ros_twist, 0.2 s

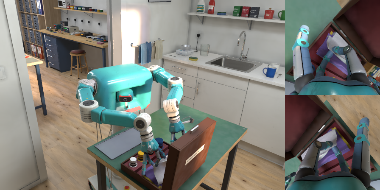R 680 -214 115, 38 8 -92, -90 -21 -39, 1, tips 0 -8 122, 82 0 119, 0 6 120, -76 0 122. L 633 1 117, 38 8 -92, 90 20 38, 0, tips 0 7 121, 75 0 122, 0 -6 119, -75 0 122. Base. Camera 1324 -772 847, -73 54 -41, 59 81 2

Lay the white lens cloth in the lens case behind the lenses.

right_twist: {linear: {x: -0.039, y: -0.007, z: -0.043}, angular: {x: -0.04, y: 0.16, z: 0.00}}
right_gripper: {position: 0.000}
right_thumb: {thumb_x: 0.000, thumb_y: 0.000, thumb_z: 0.000}
right_index: {index_x: 0.000, index_y: 0.000, index_z: 0.000}
right_middle: {middle_x: 0.000, middle_y: 0.000, middle_z: 0.000}
right_ring: {ring_x: 0.000, ring_y: 0.000, ring_z: 0.000}
left_twist: {linear: {x: -0.041, y: -0.008, z: -0.043}, angular: {x: -0.01, y: 0.15, z: 0.00}}
left_gripper: {position: 0.000}
left_thumb: {thumb_x: 0.000, thumb_y: 0.000, thumb_z: 0.000}
left_index: {index_x: 0.000, index_y: 0.000, index_z: 0.000}
left_middle: {middle_x: 0.000, middle_y: 0.000, middle_z: 0.000}
left_ring: {ring_x: 0.000, ring_y: 0.000, ring_z: 0.000}
cmd_vel: {linear: {x: 0.000, y: 0.000}, angular: {z: 0.00}}
